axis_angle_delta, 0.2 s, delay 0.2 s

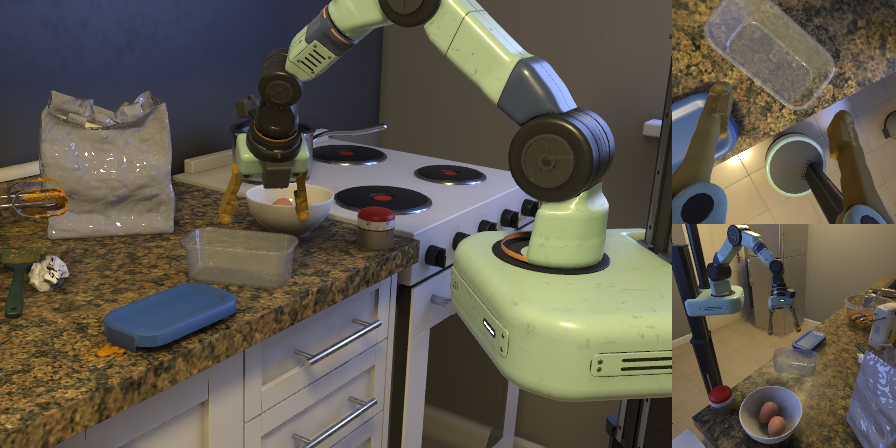R 323 -337 126, 4 -50 -87, -100 -9 0, 89. Camera 419 783 459, -16 -94 -30, -99 16 3

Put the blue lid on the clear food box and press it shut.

position: 4.0 4.2 0.8; rotation: 0.02 -0.01 1.00 16.9; gripper: 10.0
